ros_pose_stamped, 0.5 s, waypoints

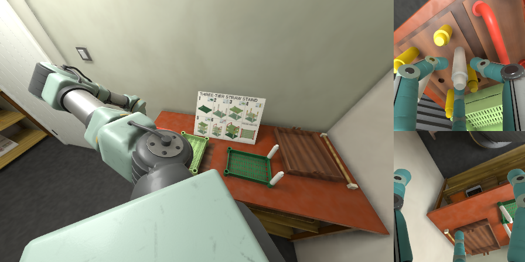R 430 -140 321, 0 0 -100, 0 100 0, 142, tips 0 -82 147, 71 41 147, -71 41 147. L -13 664 104, 0 0 -100, 61 79 0, 38, tips 0 27 146, 23 -14 147, -23 -14 147. Base. Head 67 46. Camera 54 77 698, 27 65 -71, 92 -38 0
right_pose: {position: {x: 0.4298, y: -0.1395, z: 0.3211}, orientation: {x: 0.000, y: -1.000, z: 0.000, w: 0.001}}
right_gripper: {position: 0.1421}
right_thumb: {thumb_x: 0.0000, thumb_y: -0.0818, thumb_z: 0.1467}
right_index: {index_x: 0.0707, index_y: 0.0408, index_z: 0.1467}
right_middle: {middle_x: -0.0707, middle_y: 0.0408, middle_z: 0.1467}
left_pose: {position: {x: -0.0128, y: 0.6641, z: 0.1037}, orientation: {x: -0.321, y: -0.947, z: -0.001, w: 0.000}}
left_gripper: {position: 0.0378}
left_thumb: {thumb_x: 0.0000, thumb_y: 0.0268, thumb_z: 0.1463}
left_index: {index_x: 0.0233, index_y: -0.0137, index_z: 0.1466}
left_middle: {middle_x: -0.0231, middle_y: -0.0137, middle_z: 0.1466}
base: {forward: 0.0000, left: 0.0000, turn_left: 0.000}
head: {pan: 1.178, tilt: 0.794}

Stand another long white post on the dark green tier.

right_pose: {position: {x: 0.4298, y: -0.1393, z: 0.3213}, orientation: {x: 0.000, y: -1.000, z: 0.000, w: 0.002}}
left_pose: {position: {x: -0.0127, y: 0.6643, z: 0.1037}, orientation: {x: -0.321, y: -0.947, z: -0.001, w: 0.001}}
left_gripper: {position: 0.0000}
left_thumb: {thumb_x: 0.0000, thumb_y: -0.0056, thumb_z: 0.1324}
left_index: {index_x: -0.0130, index_y: 0.0078, index_z: 0.1247}
left_middle: {middle_x: 0.0131, middle_y: 0.0077, middle_z: 0.1247}
head: {pan: 1.175, tilt: 0.795}
